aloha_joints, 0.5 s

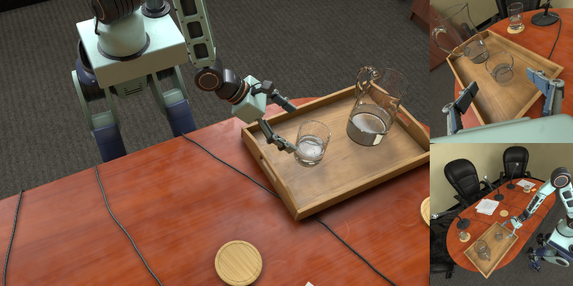R joints -18 32 4 134 135 38 10, 450 314 132, 39 66 -64, 86 -51 0, 123. Torso joints 327. Camera 982 -140 969, -55 24 -80, 41 91 -1
[-0.322, 0.562, 0.078, 2.343, 2.361, 0.667, 0.178, 0.89, 0.327]

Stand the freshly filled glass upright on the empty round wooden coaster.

[-0.358, 0.634, 0.077, 2.281, 2.411, 0.667, 0.153, 0.85, 0.327]
